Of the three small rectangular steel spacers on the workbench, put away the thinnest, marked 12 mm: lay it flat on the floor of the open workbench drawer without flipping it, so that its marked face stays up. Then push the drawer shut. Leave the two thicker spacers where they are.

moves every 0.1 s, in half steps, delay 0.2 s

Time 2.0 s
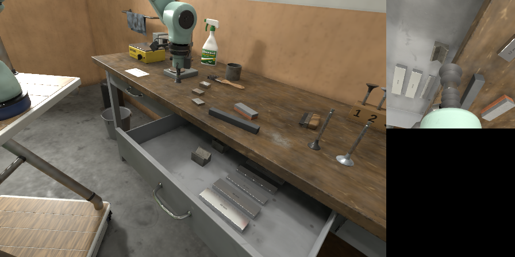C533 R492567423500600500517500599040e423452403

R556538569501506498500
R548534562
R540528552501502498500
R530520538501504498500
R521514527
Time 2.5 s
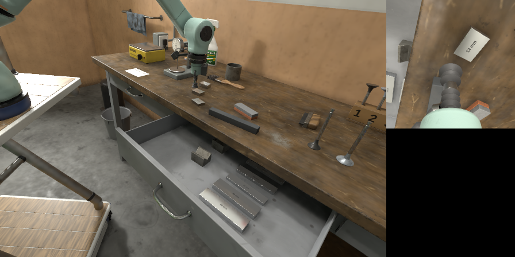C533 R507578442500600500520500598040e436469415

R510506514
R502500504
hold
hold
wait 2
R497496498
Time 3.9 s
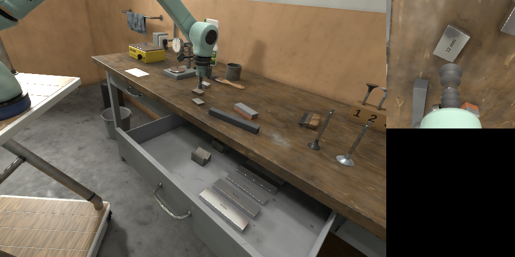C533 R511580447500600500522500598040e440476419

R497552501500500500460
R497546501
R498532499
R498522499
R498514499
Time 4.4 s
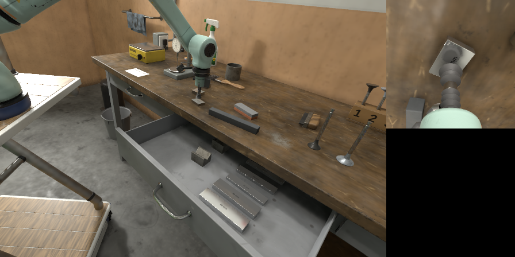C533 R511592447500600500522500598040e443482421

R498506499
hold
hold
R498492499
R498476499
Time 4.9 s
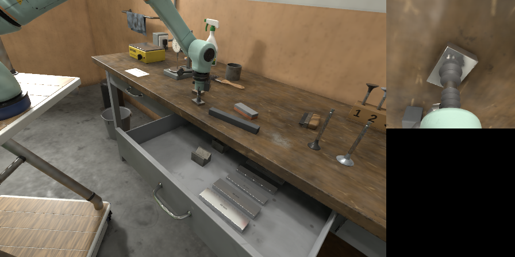C533 R511595447500600500522500598000e444484421

R497454501
R497442501
R498446499
R500462500
R500480500
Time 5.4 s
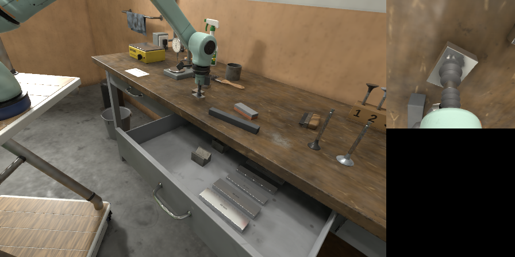C533 R511587447500600500522500598000e442479420

hold
hold
hold
R491496487500502500500
R482496472
R472494451500504500500
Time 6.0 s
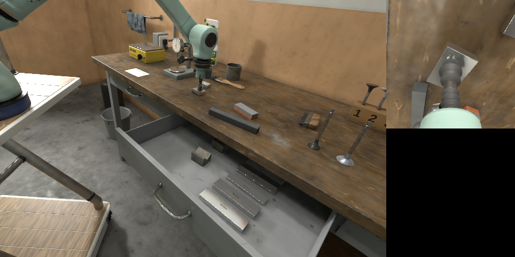C533 R511582447500600500522500598000e440477419

R461494435500508500500
R453492421500510500500
R448492410500508500500
R447498405500510500500
R446506406500510500500e486468455
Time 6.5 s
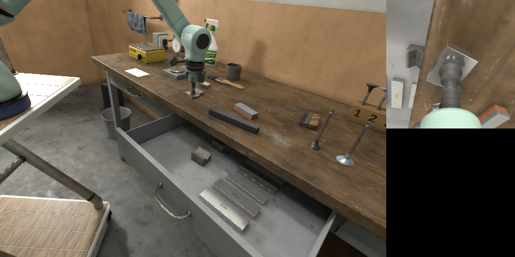C533 R503582432500600500527500596000e436468413

R448524410499510502500
R452544415499510502500
R460566432
R470584450
R482596469
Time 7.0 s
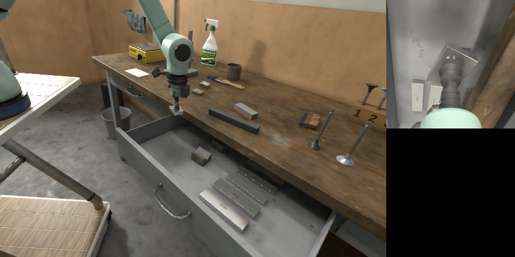C533 R489587407500600500536500593000e434462403

R489602484
R494604494
R498600499
R498586499
R498568499501500498500
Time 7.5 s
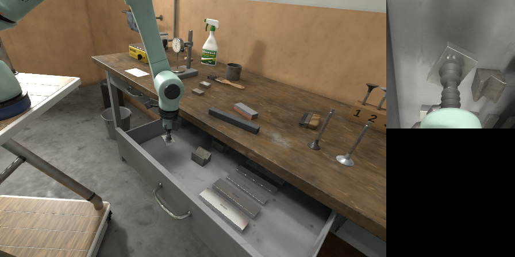C533 R484614399499600500537500593000e447479404

R497546501
R499530502
R500520500
R498514499
R498506499
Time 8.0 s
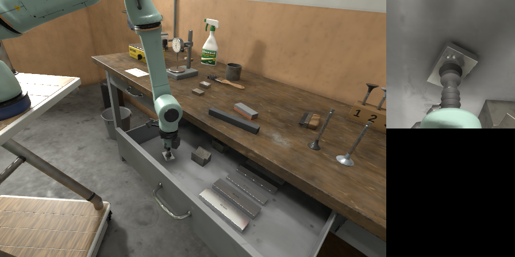C533 R484632399500600500537500593000e454494407

hold
R498506499
hold
R500506500500500500530
hold
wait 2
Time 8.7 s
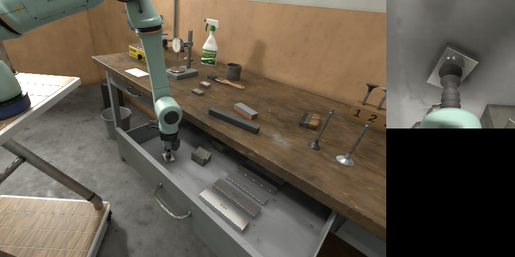C533 R484634399500600500537500593000e455495407

R498498499
R497484501
R497468501
R497450498505500496500
R495434497510500492500
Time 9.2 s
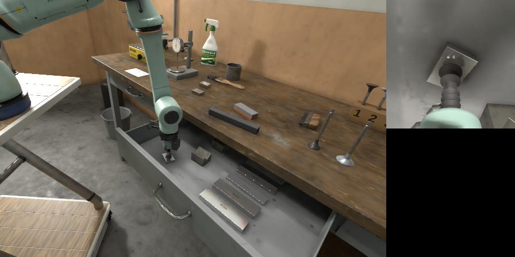C533 R485632399500600500537500593040e455495407

R493416493513498487500
R489404488515498484500
R478404474518498483500
R467414458521498482500
R456440439523498479500
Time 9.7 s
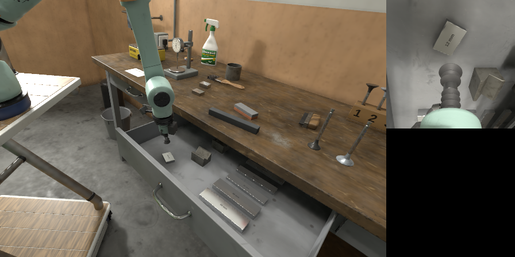C533 R483611397511599511535486593040e447476396

R447464426527498477500
R442484420528498475500e457498311
R441496417528496475500e448518313
R444508424527496477500e442540316
R450520433524498477500e439562324
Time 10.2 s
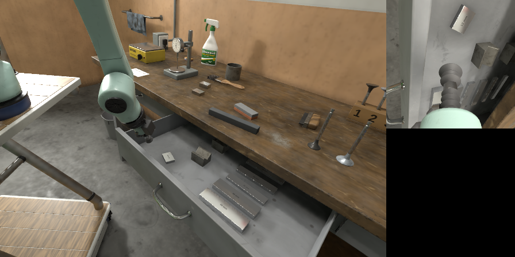C533 R470600378531589533527458587040e435464356

R466540452525500476500e447592338
R481558474528498475500e456622353
R492566490528498475500e457642371
R498568499526498474500e449654387
R503568507526498474500e437662401
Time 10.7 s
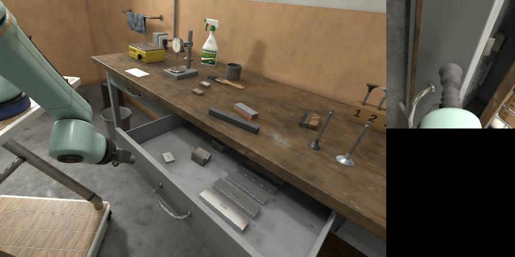C533 R461611365548569554512434574040e421484311

R506564509524498477500e430662420
R509548513519498481500e442630449
R510528514513498487500e462588474
R508512510507500493500
hold
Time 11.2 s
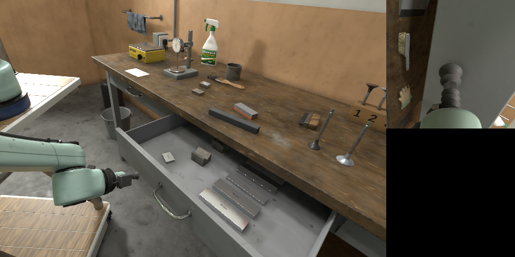C533 R463627367559545568495418558040e405525287

hold
hold
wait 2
R498498503
R498498506
hold
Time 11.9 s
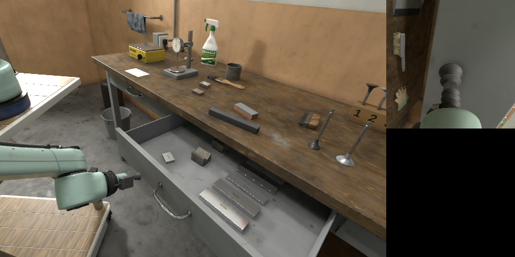C533 R464628368560542568494417556040e402531285

hold
hold
R506498509
R514498516
R519498522
R520498525
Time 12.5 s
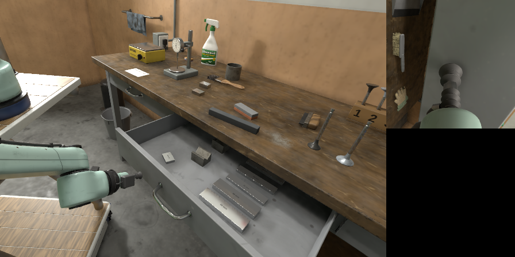C533 R465628370560542568494417556040e404531286

R523498527501500498500
R532496532503502495500
R550496548507504493500
R564496564511504490500
R571496571511504490500
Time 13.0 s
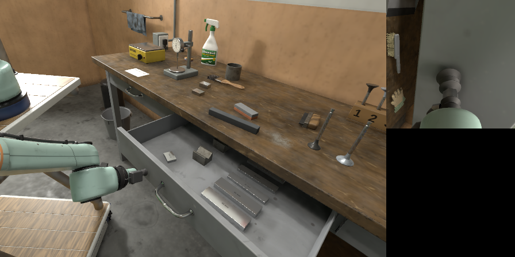C533 R471628375562539568493416555040e411533289

R571496571509506489500
R571496571510506488500
R571496571510506488500
R569496570508504491500
R571494571506502494500
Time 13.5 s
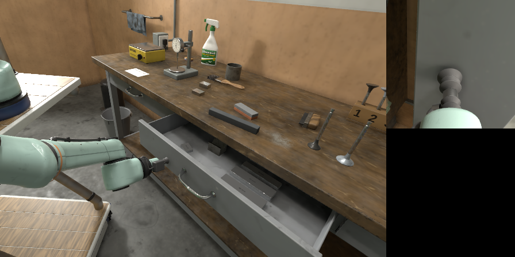C533 R487628391568526568487412546040e423545298

R571492571
R571490571
R571490571
R569490570
R567492566
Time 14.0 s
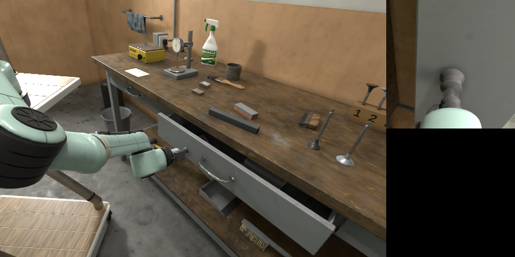C533 R505629408570520568485411542040e436553311

R560492562
R547492549
R536490537
R528492530
R526492526
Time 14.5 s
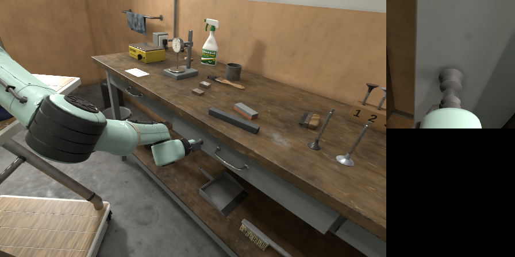C533 R518629421570520568485411542040e447554326

R524492525
R519494522
R512494515
hold
hold
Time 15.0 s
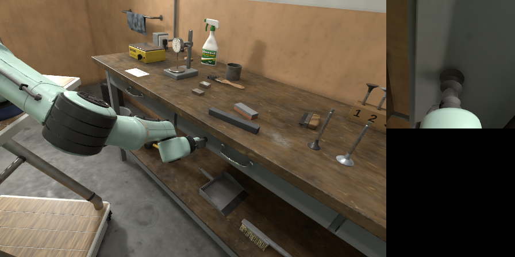C533 R523629425570521568485411543040e450555332

R502488504
R492488495
R478488479
R461490464
R447488450
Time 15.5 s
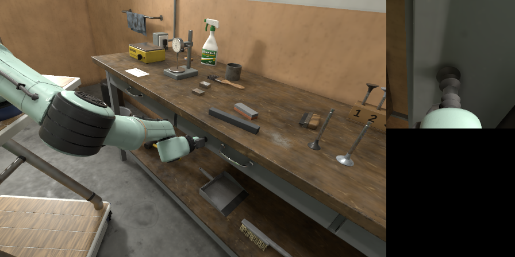C533 R521628424570520568484411542040e450554331

R438488444
R443488447
R454490457
R467492470
R479494482
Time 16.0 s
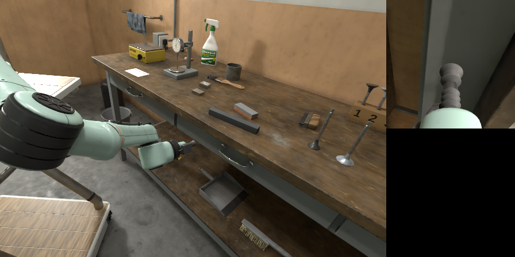C533 R507625411570521568485411543040e442549317

R488496492
hold
hold
hold
R497498501
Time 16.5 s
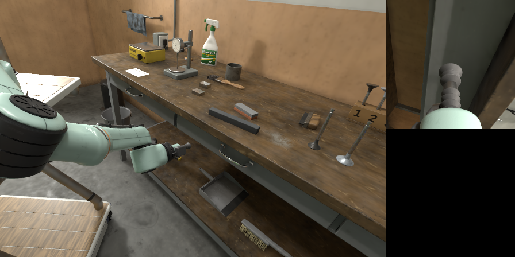C533 R504624407570521568485411543040e438548312

hold
hold
hold
hold
hold
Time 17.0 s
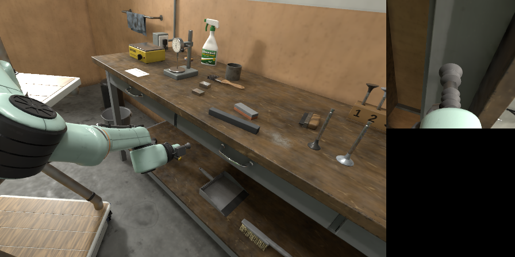C533 R503624407570521568485411543040e437548312

done
